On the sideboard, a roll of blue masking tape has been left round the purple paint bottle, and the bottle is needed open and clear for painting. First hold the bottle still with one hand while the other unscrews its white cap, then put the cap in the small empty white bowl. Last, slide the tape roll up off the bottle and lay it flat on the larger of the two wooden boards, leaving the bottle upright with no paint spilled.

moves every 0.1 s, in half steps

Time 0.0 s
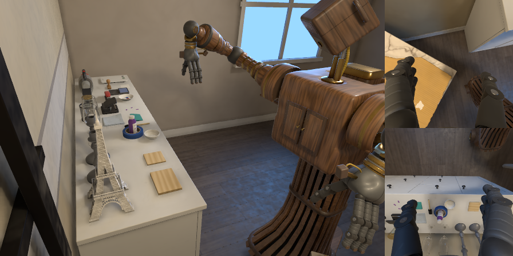C527 R498593574500600500546500411126t500425645i523574647m500574647r477574647e562572616 L588613360458590489486506599126t500576645i523426647m500426647r477426647e696569354

hold
R500496500e500496500 L500496500
R500488500e500488500 L500488500e500488500
R500478500e500480500 L500478500e500480500
R502468500e500470500 L500468500e500470500
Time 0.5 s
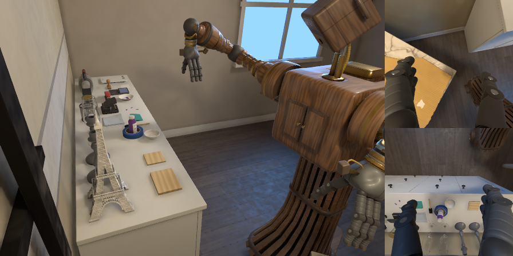C527 R498589574500600500546500411126t500425645i523574647m500574647r477574647e562569616 L587609360458590489486506599126t500576645i523426647m500426647r477426647e696566354

R502458500e506448500 L502458500e502450504
R500448500e516422498 L502448500e504426512
R500452500e510436498 L500452502e502438508
R500456500e502454500 L500458502e500452502
R498458500e498462500 L498460500e500460498
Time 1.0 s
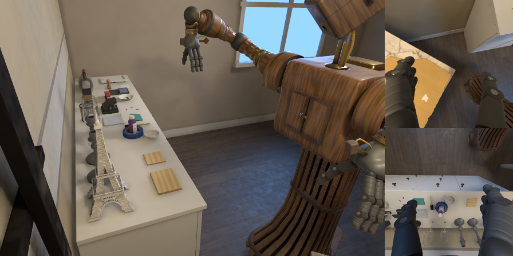C527 R498576574500600500546500411126t500425645i523574647m500574647r477574647e564553616 L588597360458590489486506599126t500576645i523426647m500426647r477426647e697551356

R498458500e498464500 L498458498e500462498
R500456500e500456500 L500456500e500456500
R502454500e502452500 L502454500e500452502
R502456500e502456500 L502456500e500456502
R500460500e498464500 L500460500e500464498
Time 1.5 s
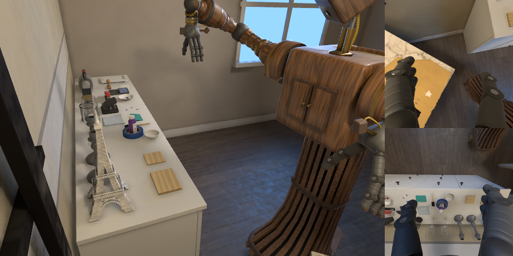C527 R498564574500600500546500411126t500425645i523574647m500574647r477574647e564541616 L588585360458590489486506599126t500576645i523426647m500426647r477426647e697539356

R500462500e496468500 L500460500e500466498
R500460500e498462500 L500460500e500462500
R500460500e500460500 L500460500e500462500
R500458500e500458500 L500460500e500458500
R502456500e500458500 L500458502e500456500
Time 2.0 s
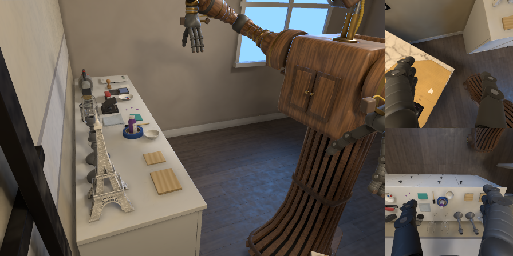C527 R498554574500600500546500411126t500425645i523574647m500574647r477574647e564530616 L587575360458590489486506599126t500576645i523426647m500426647r477426647e697528356

R500458500e500460500 L500458500e500460500
R500460500e500460500 L500458500e500460500
R500462500e496468500 L500462500e500468498
R500470500e484498502 L500470500e496494488
R500482500e486508500 L500482500e496504490
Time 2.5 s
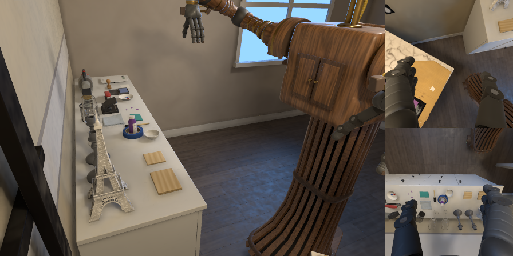C527 R498544574500600500546500411126t500425645i523574647m500574647r477574647e563523616 L588564360458590489486506599126t500576645i523426647m500426647r477426647e696520354

Re496500500 Le500500498
hold
hold
hold
hold
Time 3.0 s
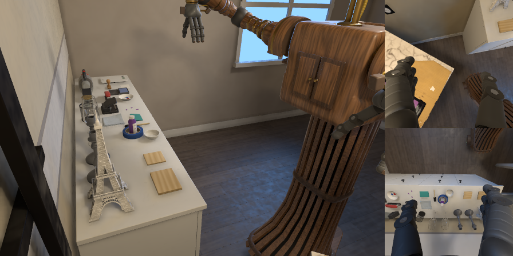C527 R498543574500600500546500411126t500425645i523574647m500574647r477574647e562523616 L587564360458590489486506599126t500576645i523426647m500426647r477426647e696520354

R494504494496500502500t500505500i500495500m500495500r500495500 L500500504502498502500t500495500i500505500m500505500r500505500
R486510488492502504500t500512500i500488500m500488500r500488500 L496504508506496502500t500488500i500512500m500512500r500512500
R474518478486504504500 L492508512512494504500t500488500i500512500m500512500r500512500
R462526470480504506500t500510499i500490499m500490499r500490499 L490510516516490506500t500490500i500511500m500511500r500511500
R450532460474506510500t500507499i500489499m500489499r500489499 L484512518522486508500t500493500i500511500m500511500r500511500
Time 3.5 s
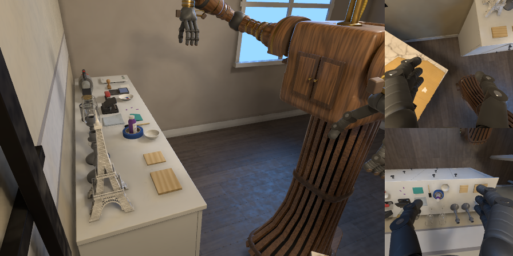C527 R491548568495599487544491411105t500437645i523560647m500560647r477560647e560527616 L585566363455589495480495598105t500563645i523440647m500440647r477440647e695529352

R440536448468508512500t500506500i500489500m500489500r500489500 L480516516526482510500t500494500i500511500m500511500r500511500e484564488
R428542438460512512500t500506500i500488500m500488500r500488500e486532494 L472516516534476510500t500494500i500511500m500511500r500511500e488552492
R418546430454516514500t500507500i500487500m500487500r500487500e488530494 L466516514540472512500t500493500i500511500m500511500r500511500
R410544426448520516500t500508500e480556488 L464518510546466510500t500492499i500509500m500509500r500509500
R406542420444524516500t500509499i500495500m500495500r500495500e474584480 L458520508554462510500t500492499i500504500m500504500r500504500
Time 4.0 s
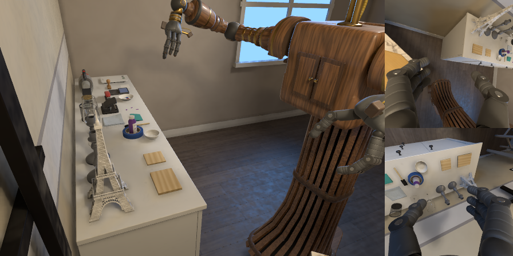C527 R469560550479584450534458416080t500446645i523543646m500543646r477543646e554540613 L577570367445582514458458580081t500554645i523455647m500455647r477455647e691543350

R408532428446526516500t500509499i500497500m500497500r500497500e478578478 L456520504556462508500t500491500i500504500m500504500r500504500
R414524438450526514500t500510499 L456522502554464506500t500491500i500502500m500502500r500502500
R418518446448528514500t500503500i500496500m500496500r500496500 L456522500556464502500t500494500i500505499m500505499r500505499
R418514454444532512500i500499500m500499500r500499500 L452526496564458498500t500497500i500501500m500501500r500501500
R416514462440536510500t500502500i500499500m500499500r500499500 L446530492574454494500t500497500
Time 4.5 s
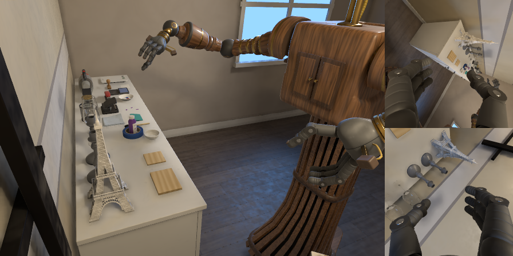C527 R445566534453548425520424439070t500453645i523540646m500540646r477540646e549561606 L563577368434566535437425523069t500546645i523459646m500459646r477459646e681571352

R416518470434540506500t500513500i500495500m500495500r500495500 L438538488582452490500t500491499i500504500m500504500r500504500
R420522480426542500500t500504500i500501500m500501500r500501500 L432548486588450484500t500498500i500499500m500499500r500499500
R430522494422544494500t500507500i500498500m500498500r500498500 L430556490592452478500i500499500m500499500r500499500
R438524508418546490500t500498500i500503500m500503500r500503500 L430560496596456476500
R448530520414548486500 L428562506596460472500
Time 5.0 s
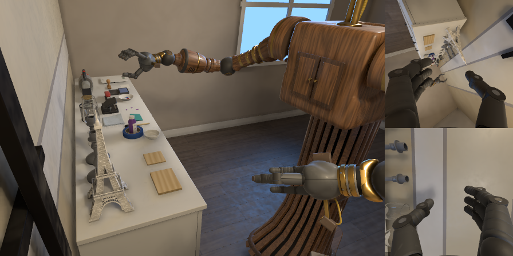C527 R425571532424498435502400501062t500460645i523539646m500539646r477539646e550583596 L544591366425541552434459437067t500543645i523458647m500458647r477458647e663598366

R456540530412548480500 L424566520596466470500
R462554540412550472500 L418566538598474466500
R468570550414552468500 L414564554598480464500
R478586556420552466500 L412560572598486460500
R490598558424552462500 L410556588596490458500
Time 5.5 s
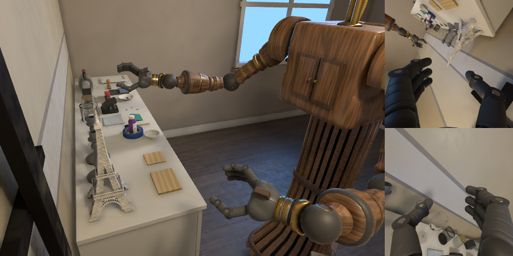C527 R416590546401490487497432573065t500458645i523541646m500541646r477541646e554600582 L520609381423513562452552429067t500543645i523458647m500458647r477458647e639614387

R504606556430550460500 L410550602594494456500
R516610546436546458500 L412546610594500454500
R526610534444540456500 L418544614590504452500
R530602522450534456500 L424544614586506448500
R534588514456530460500 L434542610582508444500
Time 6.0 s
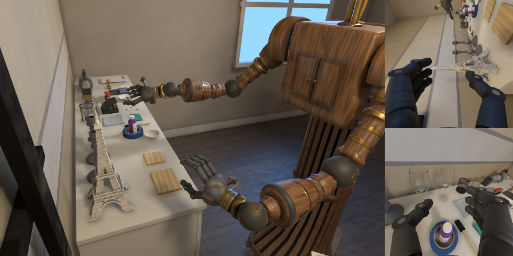C527 R422620556407532520513479597065t500458645i523541646m500541646r477541646e556607574 L497621412425492566491600502067t500543645i523458647m500458647r477458647e618616411

R534570510464524466500 L444544604578510442500
R532556506474518472500 L456548596572512442500
R528544504480514476500 L466552588566512440500
R522530500484512482500 L476552576560510442500
R514516500490508490500 L486552562552510446500
